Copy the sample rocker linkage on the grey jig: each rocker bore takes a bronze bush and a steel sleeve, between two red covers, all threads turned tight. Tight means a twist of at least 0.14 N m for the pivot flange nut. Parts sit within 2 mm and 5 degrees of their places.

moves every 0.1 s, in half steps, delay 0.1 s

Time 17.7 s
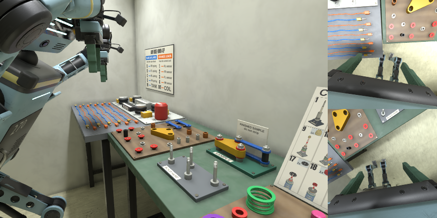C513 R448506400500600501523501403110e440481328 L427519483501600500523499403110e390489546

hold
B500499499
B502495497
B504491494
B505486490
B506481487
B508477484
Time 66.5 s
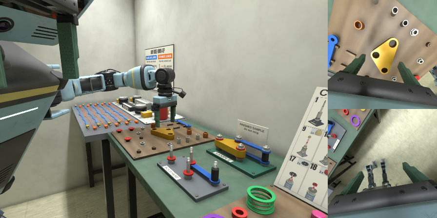C513 R466506306500600501492501400110e436481240 L499567465501600499434500425092e428521494

L500524500
L500528500
L500530500
L500528500
L500524500
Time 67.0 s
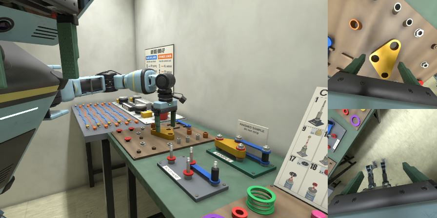C513 R466506306500600500492501400110e436481240 L500574465501600500434500425092e428522494

L500518500
L500512500
L500508500
hold
hold
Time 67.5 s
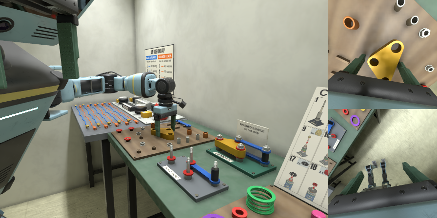C513 R466506306500600500492501400110e436481240 L500578465501600500434500425092e428523494

L500500500500500500460
L500500500500500500460
L500500500500500500460
L500500500500500500460
L500500500500500500490
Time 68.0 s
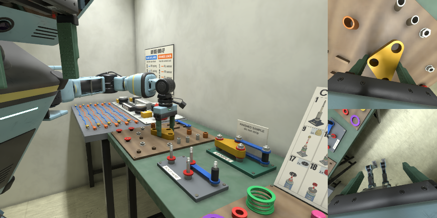C513 R466506306500600500492501400110e436481240 L500578465501600500434500425076e428523494

L500500500500500500490
L500500500500500500490
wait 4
L500488500
L500472498
L503446492500502500500
L504426484500504500500
L506426466500506500500e523476491
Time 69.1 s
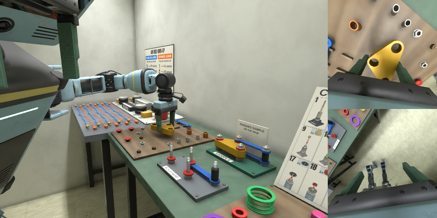C513 R466506306500600500492500400110e436481240 L500570464501600500433500426076e428522493

L511438445500508500500
L517458424500512500500
L519478408500514500500
L520492398500514500500
L520496398500514500500e562488457
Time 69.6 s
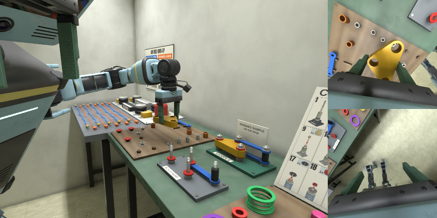C513 R466506306500600500492500400110e436481240 L504558445501600500426500433076e439518488

L520498398500516500500e562486451
L521498396500516500500e563488445
L521500396500516500500e559492443
L522498398498514500500e558490437
L520500398498514500500e554494434
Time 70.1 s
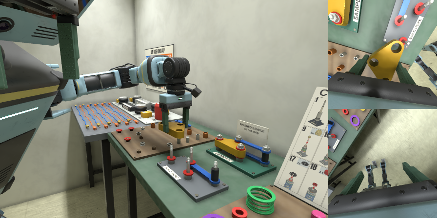C513 R466506306500600500492500400110e436481240 L510558416501600500417500445076e456515474

L520500400500512500500e551494430
L520500406500510500500e547496427
L518500418500508500500e536494436
L511504443500506500500
L506504466
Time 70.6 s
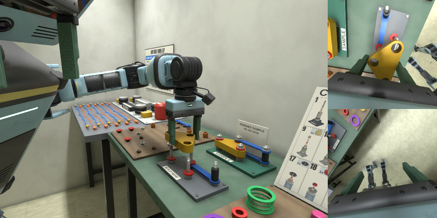C513 R466506306500600500492500400110e436481240 L515559391500600500412500453076e469513455

L502504486
L500500496
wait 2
L500506502
L500516502498500500500
L500526500
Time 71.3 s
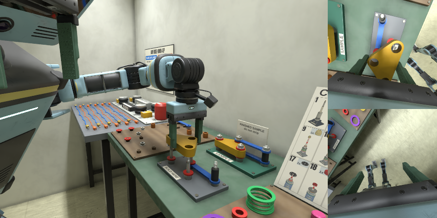C513 R466506306500600500492501400110e436481240 L515560389500600500411500454076e471514451

L500532500
L500536500
L500536500
L500528500
L498520500
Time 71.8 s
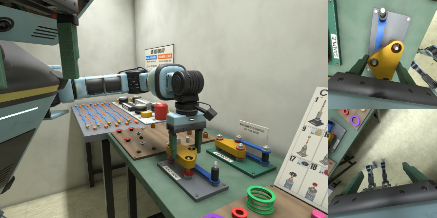C513 R466506306500600501492501400110e436481240 L516569389500600499411500454076e471519452

L498514500
L500508500
hold
hold
hold
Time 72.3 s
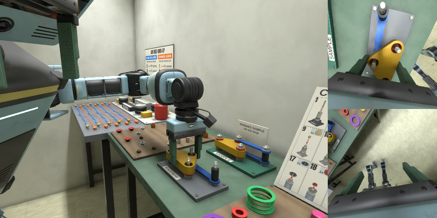C513 R466506306500600500492501400110e436481240 L515573389500600499411500454076e471520452

L500500500500500500510
hold
hold
hold
L500492500
L500480500
